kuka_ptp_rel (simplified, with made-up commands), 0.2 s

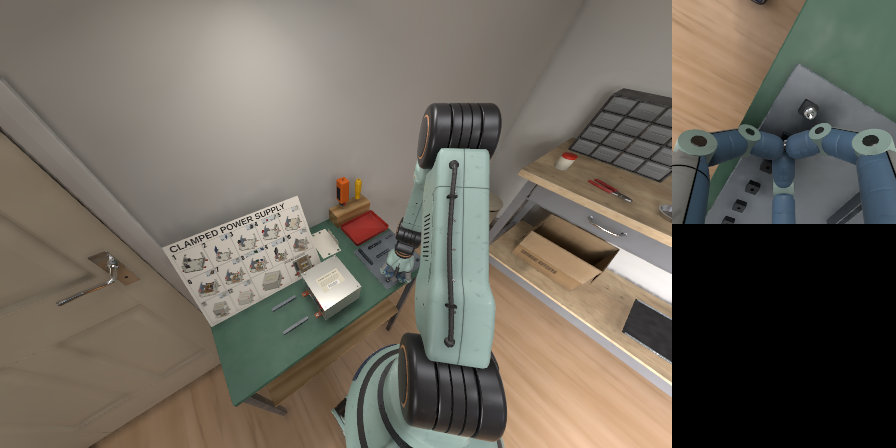R joints 43 43 125 16 10 -59, 270 -269 13, -1 0 -100, 100 0 -1, 4, tips 0 -9 132, 9 5 131, -8 4 132. Torso joints 317. Base. Camera 34 165 769, 56 -39 -73, -57 -82 0

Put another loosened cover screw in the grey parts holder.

GRIP(0.0)
SET_thumb({thumb_x 0.0, thumb_y -4.0, thumb_z 1.9})
SET_index({index_x 6.9, index_y 3.9, index_z 5.4})
SET_middle({middle_x -4.5, middle_y 2.0, middle_z 3.9})
